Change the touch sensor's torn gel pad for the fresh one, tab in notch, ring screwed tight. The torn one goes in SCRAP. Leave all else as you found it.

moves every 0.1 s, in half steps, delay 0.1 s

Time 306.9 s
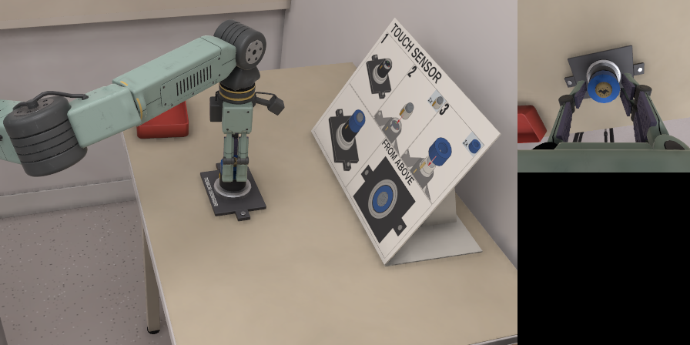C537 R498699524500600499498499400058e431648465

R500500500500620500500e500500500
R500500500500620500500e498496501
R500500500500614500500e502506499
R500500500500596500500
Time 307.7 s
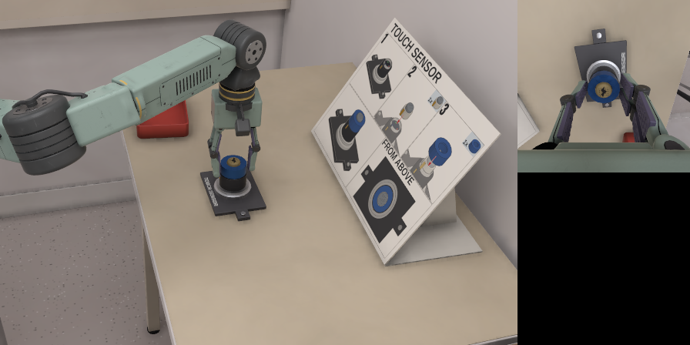C537 R498699525500600500401500485052e431646465

R499500498500452500500
R499500498500420500500e512532493
R499500498500398500494
R500500500500386500500
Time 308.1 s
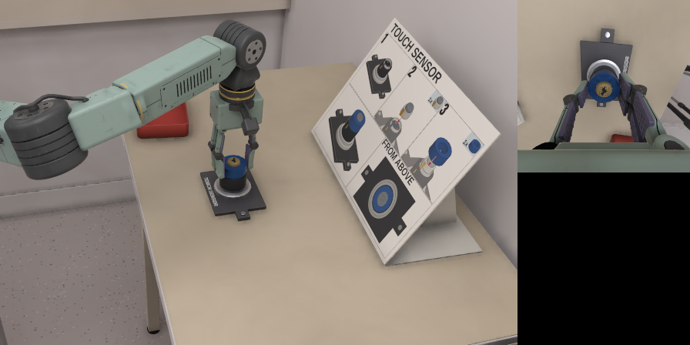C537 R498699525500600500410500456048e432650464

R500500500500384500500
R500500500500380500500
R500500500500384500500
R500500500500384500500e500502500
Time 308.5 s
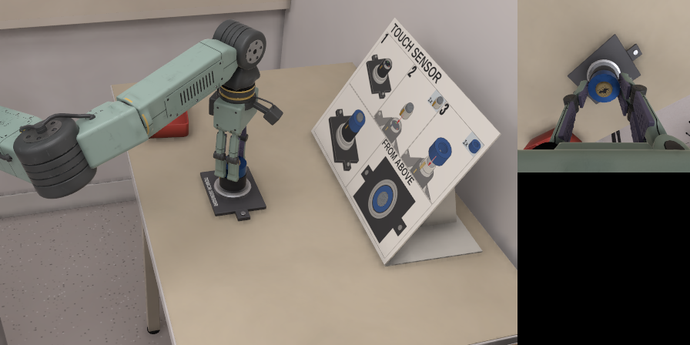C537 R498699525500600500483500402048e435657463

R500500500500384500500
R500500500500384500500e502506499
R500500500500380500500e497494499
R500500500500384500500
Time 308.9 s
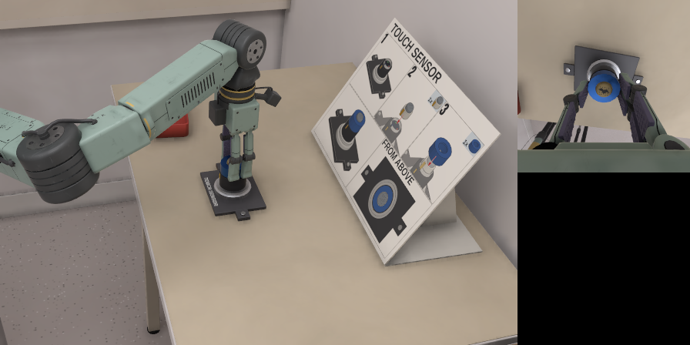C537 R498699524500600500553500415048e435658463

R500500500502382499500e499504498
R500500500502384499500e497494499
R500500500500382500500
R501500502500382500500e504502502
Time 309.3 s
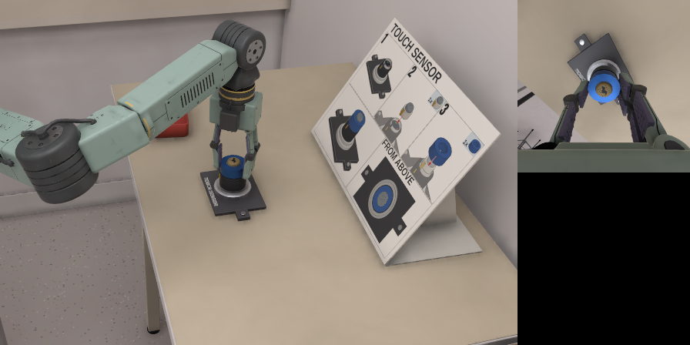C537 R498699524500600500599500483048e434657463

R501500502500384500500e498496501
R501500502500382500500
R500500500500384500500e499500498
R498500501500382500500e497494499
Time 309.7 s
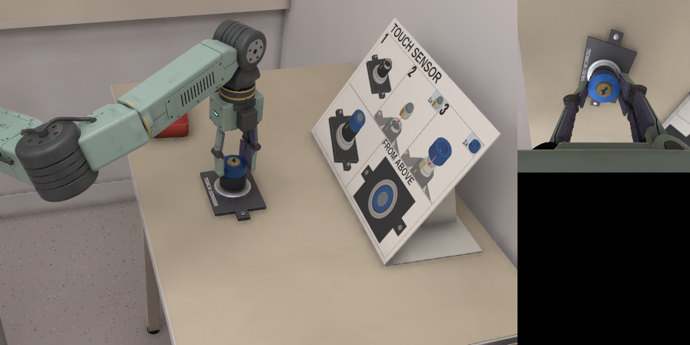C537 R498699524500600500572500570048e435657463

R498500501500380500500
R498500501500382500500e500500500
R498500501501386502500e497494499
R498500501501408502500
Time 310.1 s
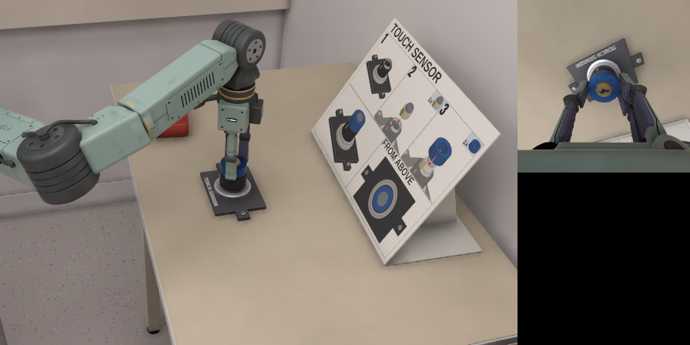C537 R498699524500600500494500600048e435657463

R498500501501432502510
R498500501500458500509
R500500500500480500500
R500500500500494500500
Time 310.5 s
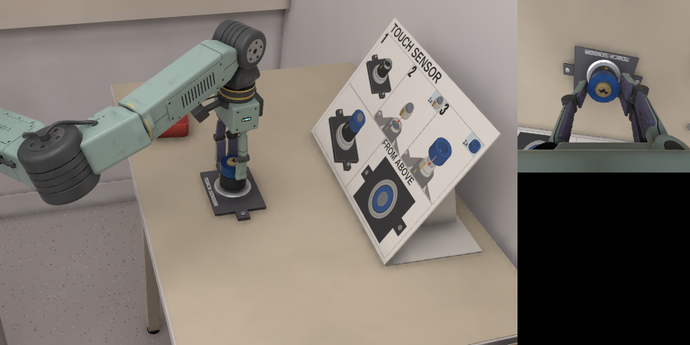C537 R498699525500600500454500589056e435658463

hold
hold
hold
hold
R500500500500512500500
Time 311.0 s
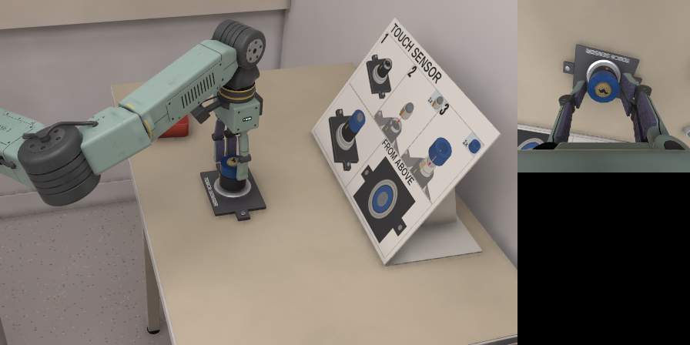C537 R498699525500600500451500587057e435659463

R500500500500528500500
R500500500500564500500
R500500500500598500500
R500500500500616500500
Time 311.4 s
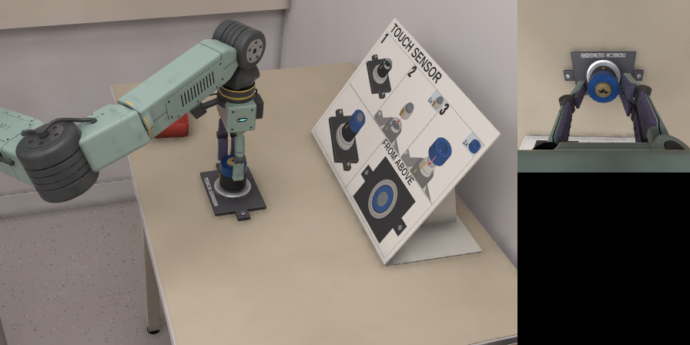C537 R498699525500600500492500600057e434656463

R500500500500620500500
R500500500500622500500e484462505
R500500500500622500500
R499500498500618500500e492482503
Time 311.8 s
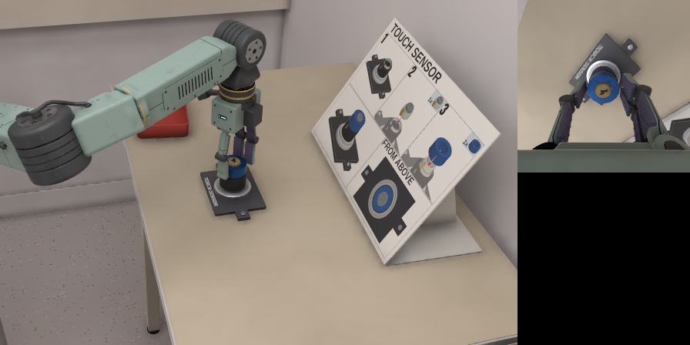C537 R498699525500600499563500577057e433650464

R499500498502618499500e496496498
R500500500502620499500e498502497
R500500500500620500500e500502500
R501500502500618500500e503504501
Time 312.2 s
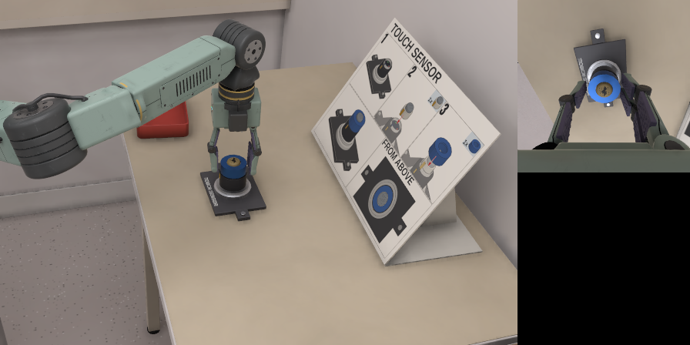C537 R498699524500600500600500493057e431648465

R500500500500622500500e502504499
R500500500500620500500e498496501
R500500500500618500500e502504499
R500500500500620500500
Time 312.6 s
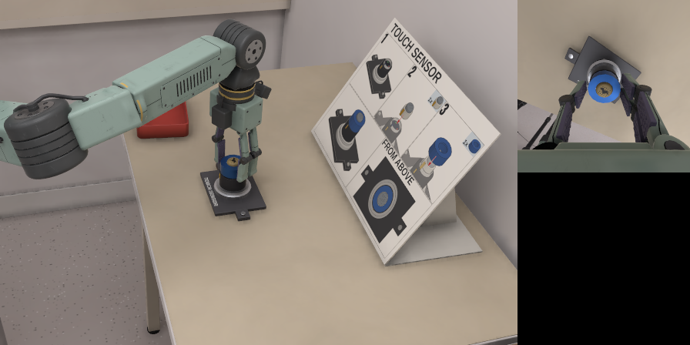C537 R498699524500600500568500426057e431648465

R500500500500620500500e502504499
R500500500500620500500e500502500
R500500500500620500500e502506499
R501500497500622500500e500500500
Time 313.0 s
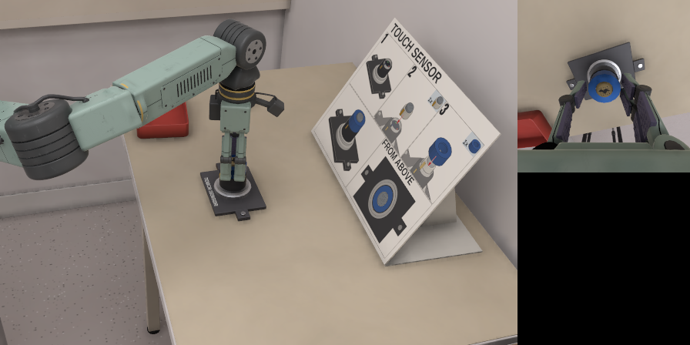C537 R498699525500600500476500403057e432648465

R500500500500618500500e498496501
R500500500500618500500e500500500
R500500500500614500500
R500500500500592500500e498494501
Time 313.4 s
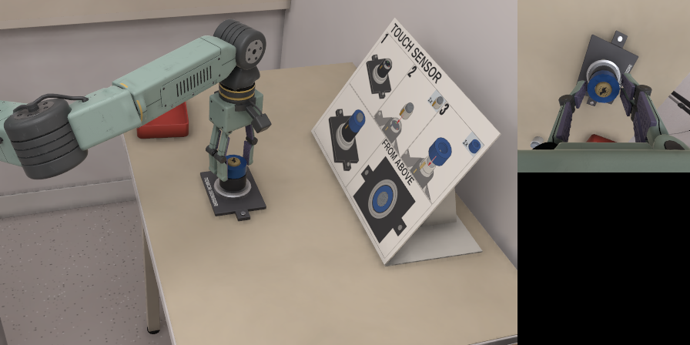C537 R498699524500600500412500453057e431648465

R500500500500570500487e505512497
R501500502500540500500
hold
R500500500500484500500
